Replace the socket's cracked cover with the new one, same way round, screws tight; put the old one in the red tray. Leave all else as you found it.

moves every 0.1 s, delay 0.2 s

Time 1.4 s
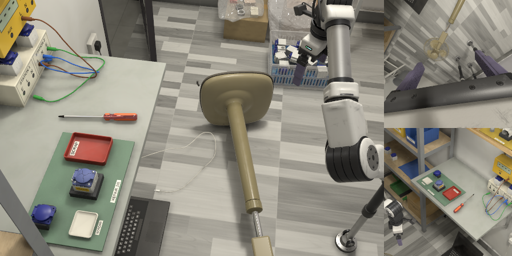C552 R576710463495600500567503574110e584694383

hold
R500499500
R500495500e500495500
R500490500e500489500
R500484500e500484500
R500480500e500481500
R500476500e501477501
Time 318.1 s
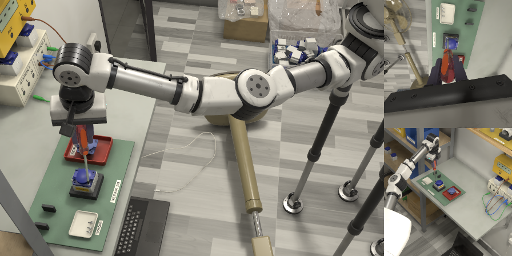C552 R438707404490599497401490494022e530676412

R499508499494558498500
R498508500494559498500
R498508499494555498500
R498508500496536499500
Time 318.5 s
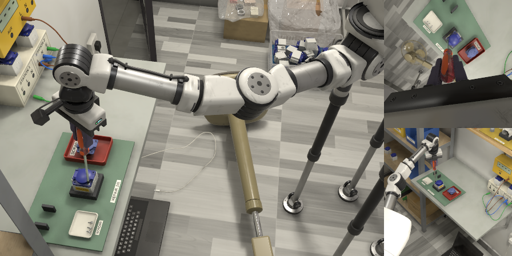C552 R439707403491600497434496575022e530675411

R499508500499515499500
hold
hold
R499504500
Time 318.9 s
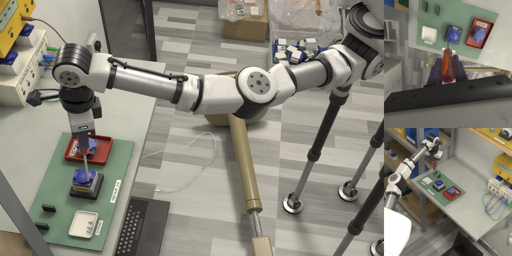C552 R439707403491600497470501595022e530675412

R499500500
R500497500
R501495501500497500500
R501495501502478500500
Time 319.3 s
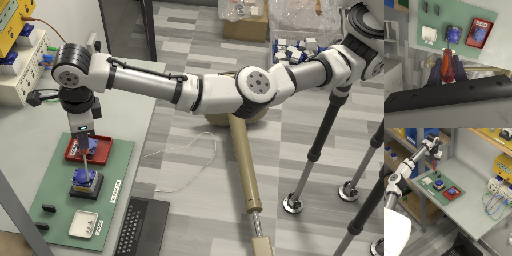C552 R438707403491600497470500596022e530675412

R500497500504457501500e500497501
R499500501505446501500
R500500500505444501500
R500500501506443501500
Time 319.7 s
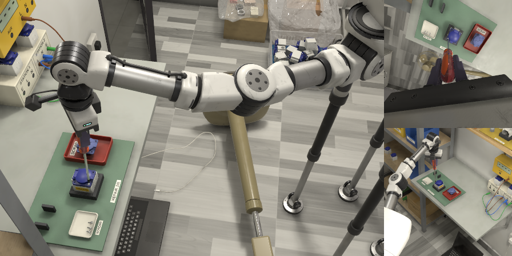C552 R439705403492600497436497577022e530674413

R499500501506443501500
R499500501505443501500e499498501
R499500500505444501500
R500499499506443501500
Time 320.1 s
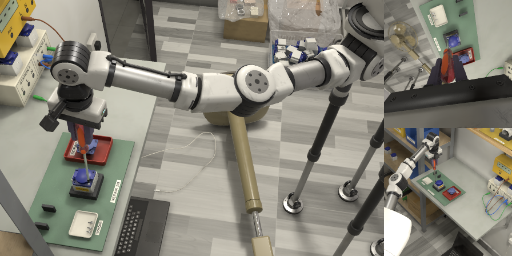C552 R438705404492600497401492506022e529674413

R500500500506443501500
R499500500506443501500
R499500500506443501500
R500500499506443500500
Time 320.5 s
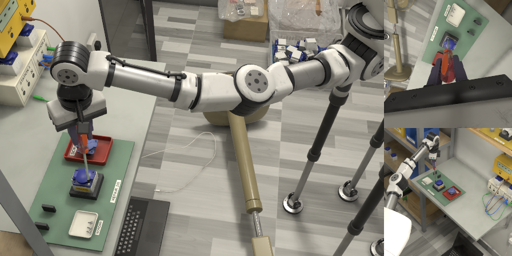C552 R438705404491600497421491439022e529675413

R500500499505443500500e501498502
R500500499505443501500
R500499499505443501500
R501500499506444501500
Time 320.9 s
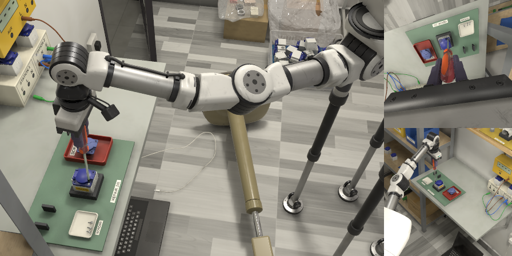C552 R438705403492600497500497400022e529675414

R501500499506444501500
R501500499506443501500
R501499499506443501500e501500499
R501500500506443501500
